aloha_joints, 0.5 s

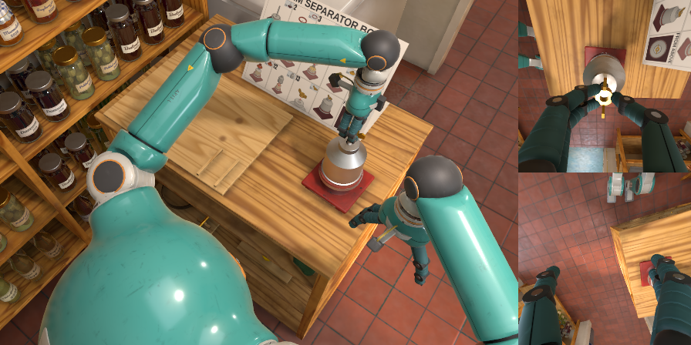R joints 151 82 -85 116 127 -100 -21, 386 -195 1075, 0 0 -100, 0 100 0, 126, tips 0 -75 146, 12 74 147, -12 74 147. L joints 140 44 -86 70 -66 97 68, 563 46 1029, -1 0 -100, 98 20 -1, 13, tips 0 17 146, 12 -13 147, -12 -14 146. Torso joints 370. Base. Camera 16 -271 1814, 34 40 -85, 77 -64 0
[2.436, 0.762, -1.503, 1.214, -1.148, 1.701, 1.187, 0.10, 0.000, 0.017, 0.146, 0.012, -0.013, 0.147, -0.012, -0.014, 0.146, 2.629, 1.434, -1.484, 2.032, 2.214, -1.746, -0.374, 1.00, 0.000, -0.075, 0.146, 0.012, 0.074, 0.147, -0.012, 0.074, 0.147, 0.370, 0.000, 0.000, 0.000]

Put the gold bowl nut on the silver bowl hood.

[2.413, 0.763, -1.508, 1.228, -1.147, 1.692, 1.191, 0.00, 0.000, 0.000, 0.139, 0.012, 0.001, 0.141, -0.012, -0.002, 0.142, 2.628, 1.434, -1.484, 2.032, 2.215, -1.746, -0.374, 1.00, 0.000, -0.075, 0.146, 0.012, 0.074, 0.147, -0.012, 0.074, 0.147, 0.370, 0.000, 0.000, 0.000]
